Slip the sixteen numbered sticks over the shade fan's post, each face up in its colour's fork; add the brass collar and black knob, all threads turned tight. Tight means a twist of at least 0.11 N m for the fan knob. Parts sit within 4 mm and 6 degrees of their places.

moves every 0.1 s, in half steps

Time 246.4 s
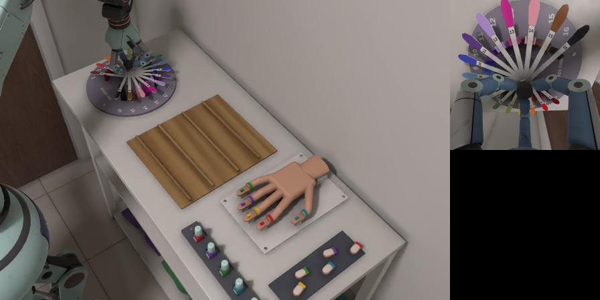C550 R434737523500600500401500485032t500476633i521512632m479512633e410620460

R500500500500390500500
R500500500500396500500
R500500500500414500500
R500500500500438500500
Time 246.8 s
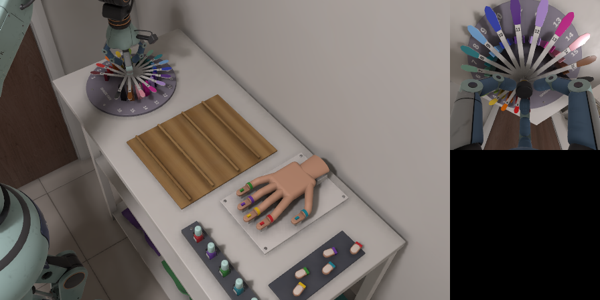C550 R434737523500600500433500426032t500476633i521512632m479512633e410620460

R500500500500466500500
hold
hold
R500500500502502499500t500505500i496498500m504498500
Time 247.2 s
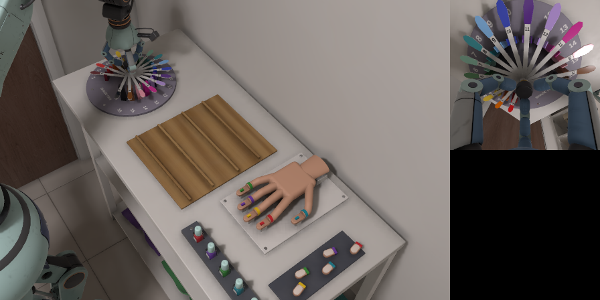C550 R434737523500600500440500420032t500476633i521512632m479512633e410620460

R500500500502504499500
R500500500500510500500t500505500i496498500m505498500
R500500500498516501500t500499499i496498500m505498500
R500500500500530500500t500499499i499500500m501499499
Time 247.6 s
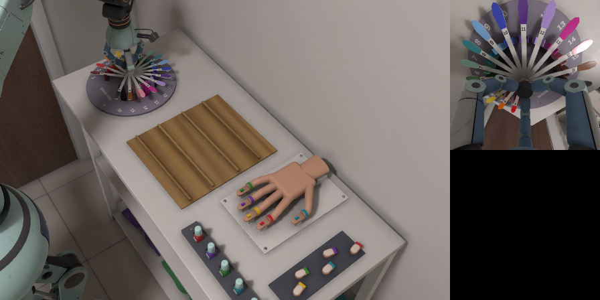C550 R434737523500600500435500424025t500479633i517510633m482511633e410620460

R500500500500548500500t500502498i497498498m503498497
R500500500500574500500t500505498i495497496m505496496
R500500500500596500500t500506497i493496495m507495495
R500500500500606500500
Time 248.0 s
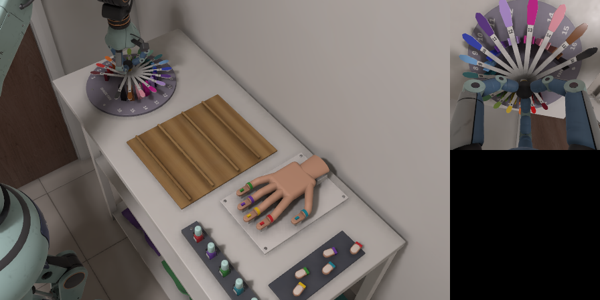C550 R433737523500600500403500476023t500480632i516509632m483511632e409620459

R500500500501608502500i494497497
R500500500501608502500
R502500499500608500500
R502500499500608500500m506494496
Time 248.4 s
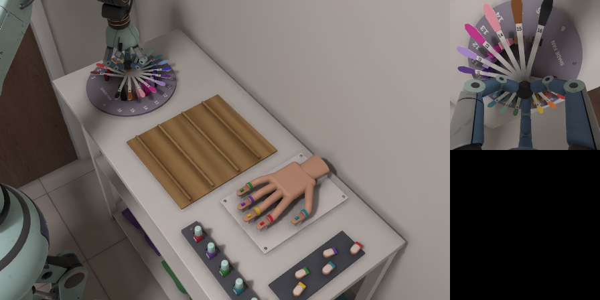C550 R433738523500600500416500554023t500480632i516509632m484511632e409620460

R502500499501606502500
R502500499501608502500
R502500499501608502500
R502500499500608500500
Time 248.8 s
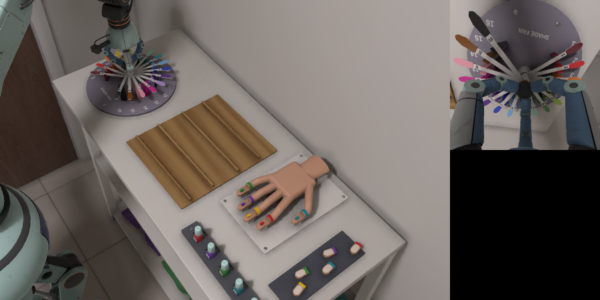C550 R433738524500600500480500598023t500480632i516509632m484511632e410620460

R501500497500610500500
R501500497501608502500
R501500497501608502500
R501500497500608500500
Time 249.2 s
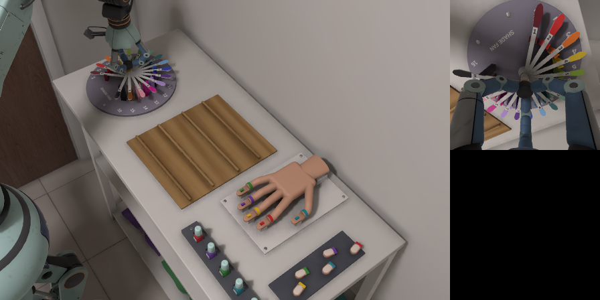C550 R434737524500600500556500583023t500480632i517509632m484511632e410620460

R501500497500608500500
R501500497501608502500i493497496
R501500497501608502500
R499500498500608500500
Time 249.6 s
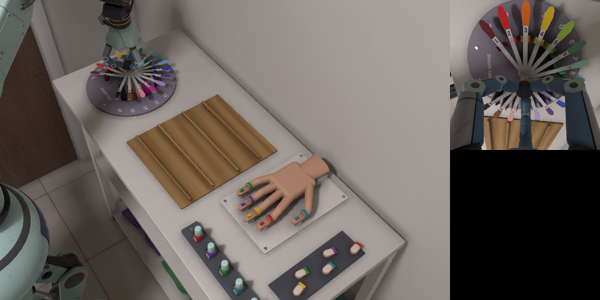C550 R434738524500600500599500517023t500480632i517509632m484511632e410621460

R499500498500608500500
R499500498502610499500
R499500498500608500500
R499502498500608500500
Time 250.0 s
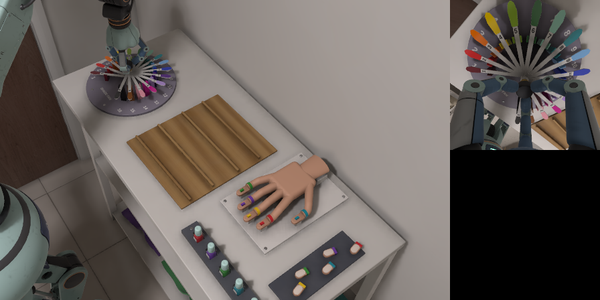C550 R434738524500600500580500440023t500480632i516509632m484511632e410621460

R499502498500608500500
R499500498500608500500
R499500498501604502500
R499500498500584500500
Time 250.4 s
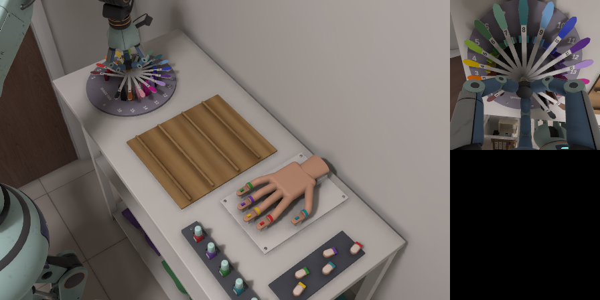C550 R434738523499600500516500401023t500480632i516509632m484511632e410620460

R500500500500562500500
R498500501500534500500
R498500501500512500500
hold
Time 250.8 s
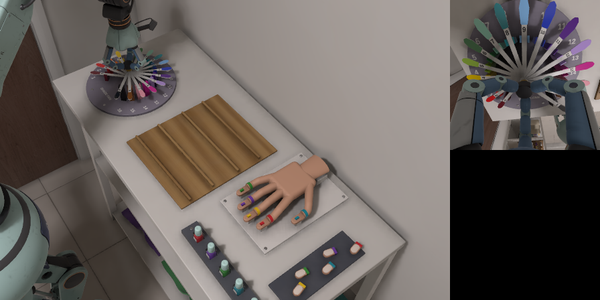C550 R434738523500600500494500400023t500480632i516509632m484510632e410620460

Rt500503499i495499498m503496498
Rt500502499i496499498m502497499
R500500500500496500500t500501500i499500500m501499500
R500502500500490500500t500499500i501500500m499501500
R500502500500474500500t500497500i503501500m498502500
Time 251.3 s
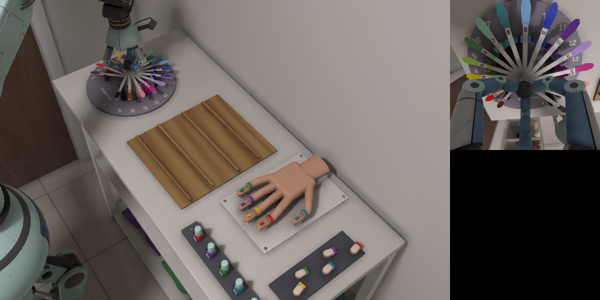C550 R434738523500600500497500400024t500479632i517510632m483511633e410620460

R500502500500452500500m498501499
R500500500499426498500t500498500
R500500500499402498500i502501500m498501500
R500498500500392500500
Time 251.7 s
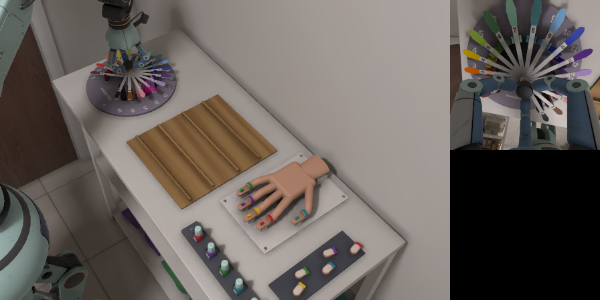C550 R434738523500600500548500412029t500476632i519511632m481512632e410620460

R500500500500392500500
R500500500500392500500i501501500m499500500
R500500500500390500500
R500500500500392500500
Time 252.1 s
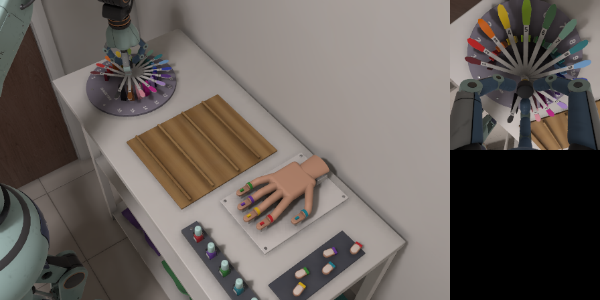C550 R434738523500600500597500474032t500476632i521512632m480512632e410620460

R500500500499392498500
R500500500499392498500
R500498500500390500500
R500500500500390500500
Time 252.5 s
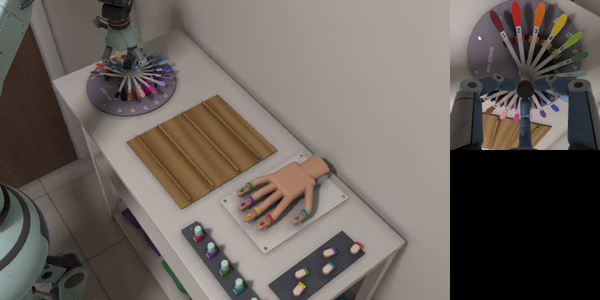C550 R434738523500600500585500553032t500476632i521512632m479512632e410620460

R500500500500392500500
R500500500499390498500
R500500500499392498500
R500500500500394500500
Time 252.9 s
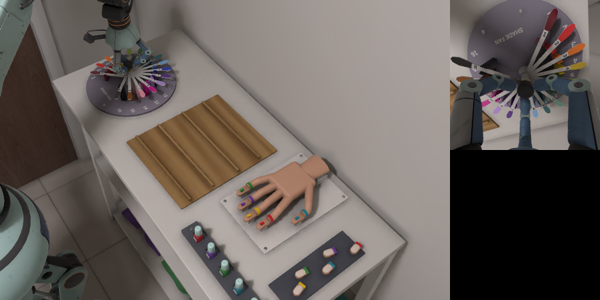C550 R434738523500600500520500598032t500476632i521512632m479512632e410620459

R500500500498392501500
R500500500499392498500
R500500500499390498500
R500498500499390498500
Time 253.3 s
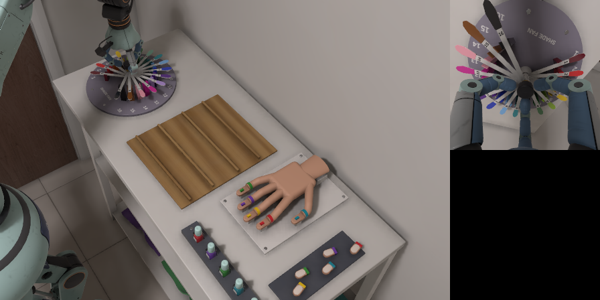C550 R434738523500600500444500583032t500476632i521512632m479512632e410620459

R500500500500390500500
R500500500500392500500
R500500500499392498500
R500500500499390498500
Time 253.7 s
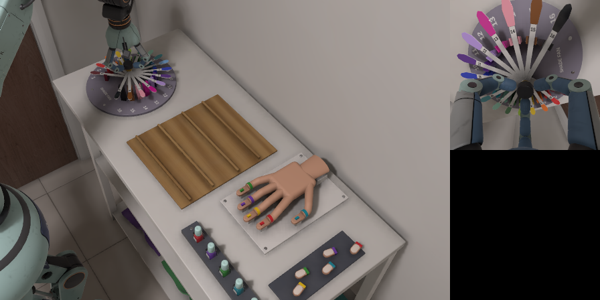C550 R434737523500600500401500516032t500476632i521512632m479512632e410620459

R500500500500390500500
R500500500500390500500
R500500500499394498500
R500500500499414498500
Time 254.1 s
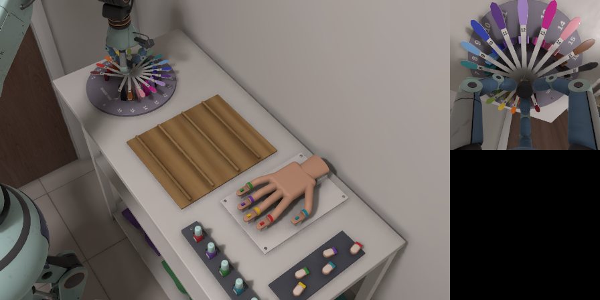C550 R434737523500600500420500440032t500476632i521512632m479512632e410620460

R500500500500438500500
R500500500500468500500
R500500500500490500500
R500500500500498500500
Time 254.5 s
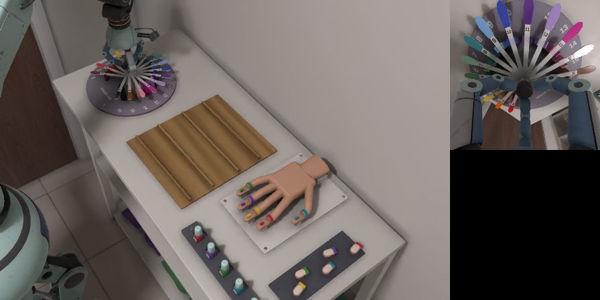C550 R434737523500600500440500420032t500476632i521512632m479512632e410620460

hold
hold
R500500500500504500500t500505500i496498500m504497500
R500500500500506500500
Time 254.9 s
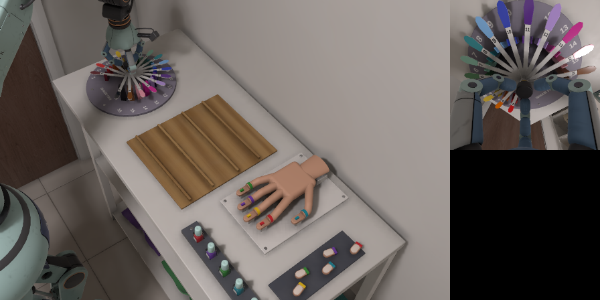C550 R434737523500600500440500420030t500477632i520512632m480512632e410620460

R500500500500508500500i496498500
R500500500500514500500t500498500i496498500m499500500
R500500500500530500500t500498500i496497500m499500500
R500500500500550500500t500501499i498499498m503498498
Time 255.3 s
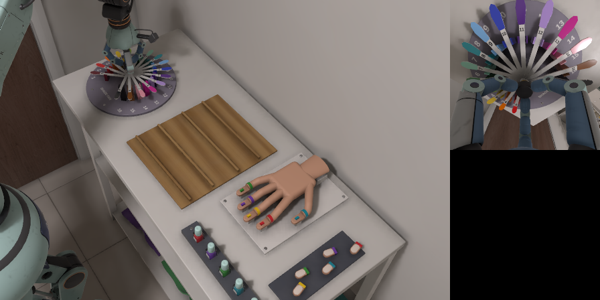C550 R434737523500600500430500428026t500478632i517509633m481511633e410620460

R500500500500574500500t500504499i496498497m506496497
R498500501501596502500t500505498i495498496m507496496
R498500501501606502500t500503499m506496497
R500500500500608500500
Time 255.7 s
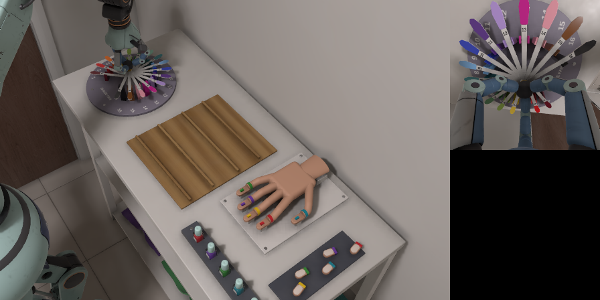C550 R433737523500600500401500485023t500480632i517508632m483511632e410620459

R500500500500610500500t500503498i494498497m506495496
R500500500500608500500t500504498m507495496
R502500499501608502500
R502500499501608502500i493498496
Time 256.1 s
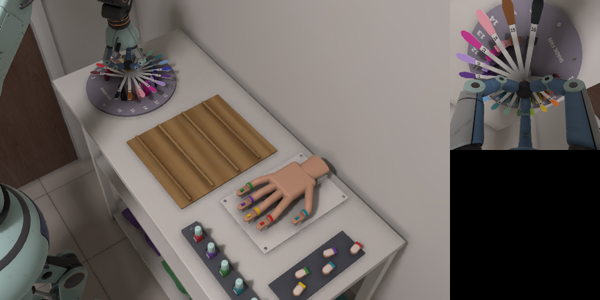C550 R433738523500600500421500562023t500480632i517508632m483511632e409620459

R502500499500608500500
R502500499500608500500
R502500499501608502500
R502500499501608502500
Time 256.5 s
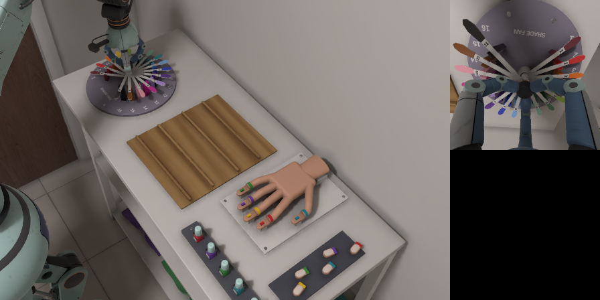C550 R433738523500600500490500599023t500481632i517508632m483511632e409620460

R502500499501608502500
R501500497500608500500
R501500497500608500500
R501500497501608502500
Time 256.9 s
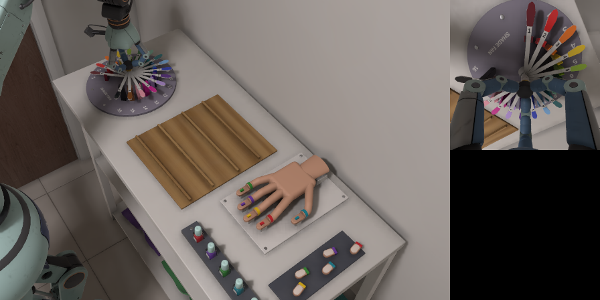C550 R433738524500600500565500576023t500481632i517508632m484511632e409620460

R501500497501606502500
R501500497500608500500
R501500497500608500500
R501500497501608502500
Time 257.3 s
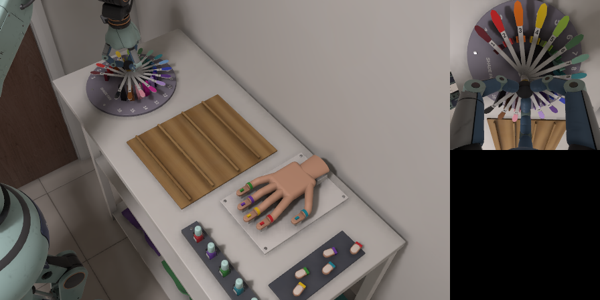C550 R434737524500600500600500507023t500480632i517508632m484511632e410621460

R499500498501608502500
R499502498500608500500
R499502498500608500500
R499500498500608500500
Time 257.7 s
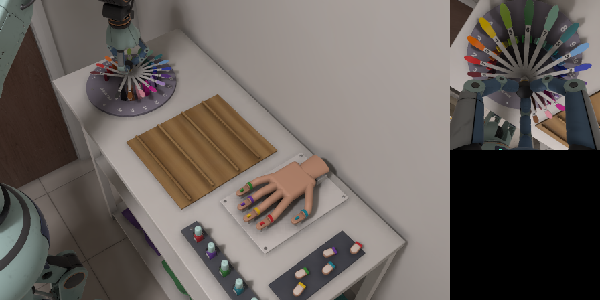C550 R434738524500600500574500433023t500480632i517508632m484511632e410621460

R499500498500608500500i492499496
R499500498500604500500
R499500498500586500500
R499500498500562500500
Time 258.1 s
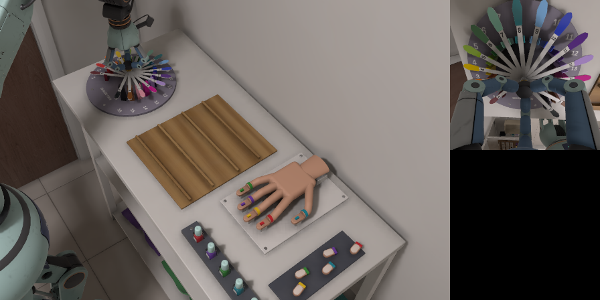C550 R434738523500600500509500400023t500480632i517508632m484511632e410621460

R497500499500534500500
hold
hold
R500500500500496500500t500503498i494499497m504496497
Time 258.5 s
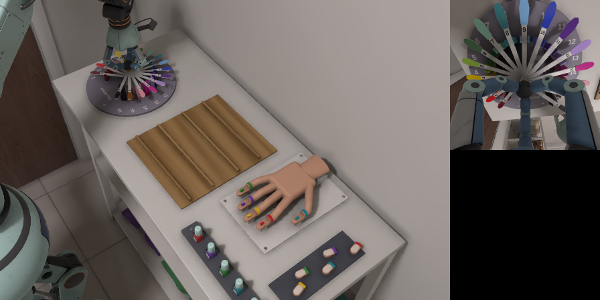C550 R434738523500600500494500400023t500480632i517508632m484511632e410620460

R500500500500490500500t500501499i498500499m502499499
R498500501500472500500t500499500i501500500m499501500
R498500501500452500500t500497500i503502500m498502500
R500500500500428500500t500497500m498502500
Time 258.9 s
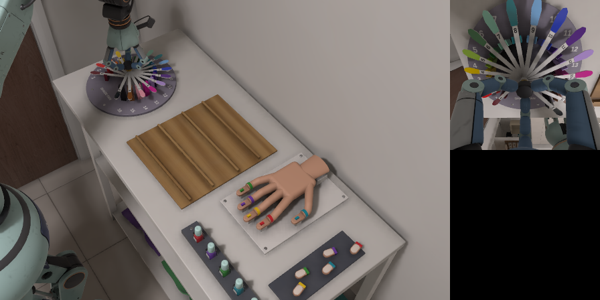C550 R434738523500600500514500401026t500478632i518509632m482511632e410621460

R500500500502410499500m498501500
R500500500502402499500i501500500
R500500500499398498500i501501500
R500500500499400498500t500500501m499500500
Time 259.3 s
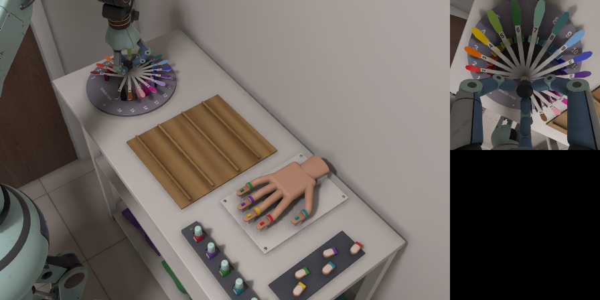C550 R434738523500600500568500427030t500476632i520510632m480512632e410620460

R500500500500398500500i501502501m499500500
R500500500500398500500
R500500500499400498500
R500500500499398498500
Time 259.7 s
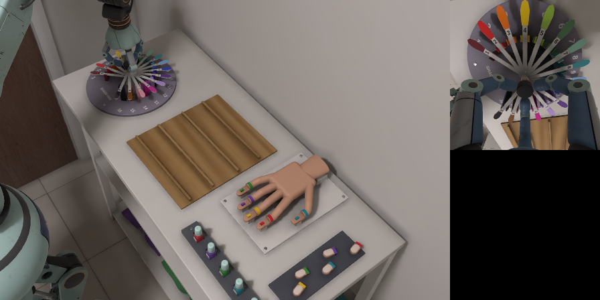C550 R434738523500600500600500493031t500476633i520512633m479512633e410620460

R500500500500398500500
R500500500500400500500
R500500500500400500500
R500500500499400498500
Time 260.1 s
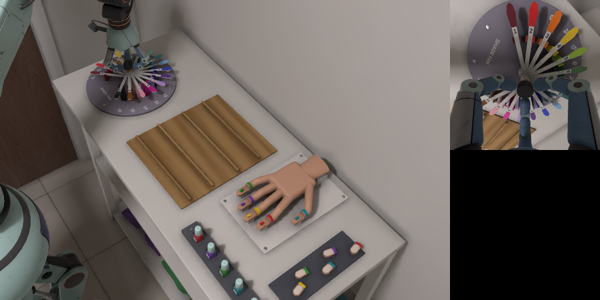C550 R434738523500600500571500570031t500476633i521512633m479512633e410620460

R500500500499398498500
R500500500497400499500
R500500500498400501500
R500500500500398500500
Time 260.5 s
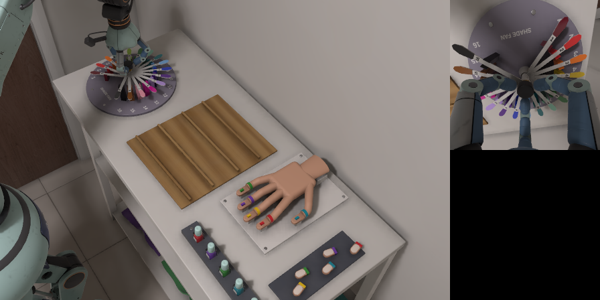C550 R434738523500600500504500600031t500476633i521512633m479512633e410621460

R500500500500400500500
R500500500499418498500
R500500500500442500500
R500500500500468500500
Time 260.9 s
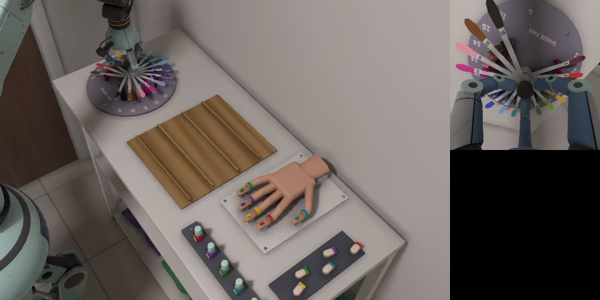C550 R434738523500600500446500584031t500476633i521512633m479512633e410620460

R500500500500488500500
hold
hold
R500500500500504500500t500505500i496497500m504497500
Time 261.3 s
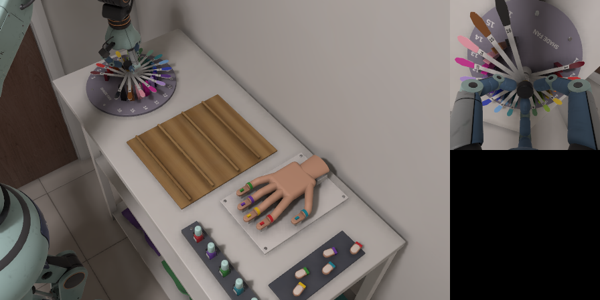C550 R433738523500600500442500581031t500476633i521512633m479512633e410620460

R500500500500506500500
R500500500500508500500t500505500i495497500m504497500
R500500500500514500500t500499500i499500500m501500500
R500500500500530500500t500502497i495497496m505497496
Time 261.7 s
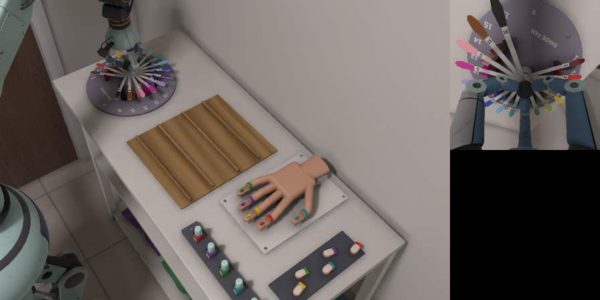C550 R434738523500600500447500585025t500480633i518510633m482511633e410620460

R500502500500550500500t500506495i490494493m510494493
R500500500500572500500t500510494i486493490m513491490
R501498497500590500500i487494492m512492492
R501498497500600500500t500508496
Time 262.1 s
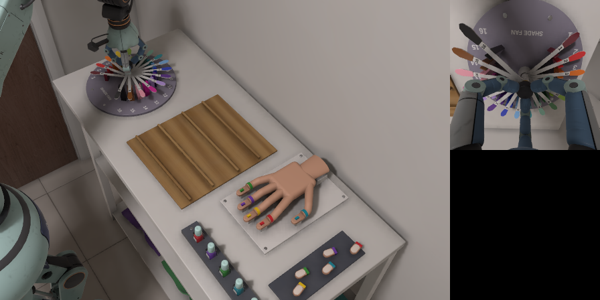C550 R433738523500600500495500600022t500481631i517509632m483510632e409620460

R502500499501602502500
R502500499501602502500
R501498497500604500500m511491492
R499500498500604500500
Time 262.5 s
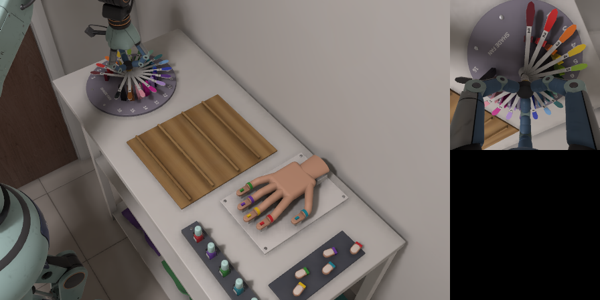C550 R433738523500600500566500575022t500481631i517509632m484510632e410621460

R499500498502604499500
R501500497502602499500
R501498497501600502500
R501498497501590502500
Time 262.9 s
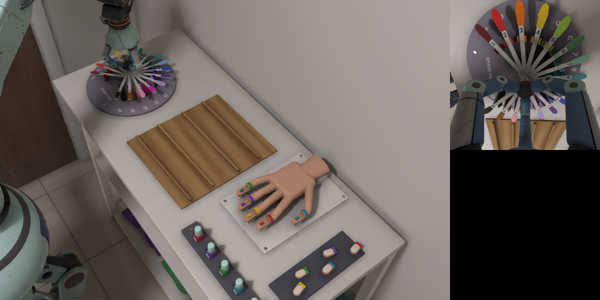C550 R434738524500600500600500509022t500481632i517509632m484510632e410620460

R499500498500580500500
R499500498500564500500
R499498498500552500500
R499498498500546500500
